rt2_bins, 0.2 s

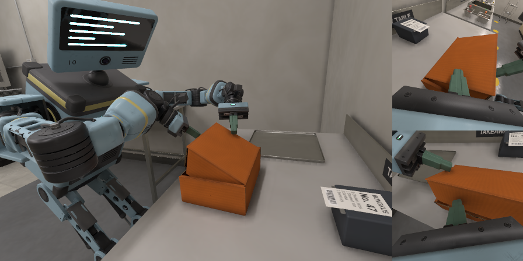R 517 53 140, 67 38 -64, 50 -86 0, 0. L 615 121 152, 23 -82 -53, -96 -27 0, 0. Base. Camera 794 -556 376, -42 86 -30, 91 41 -8

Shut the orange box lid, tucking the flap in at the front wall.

0 129 128 127 128 128 128 254 126 128 126 128 128 128 254 128 128 128
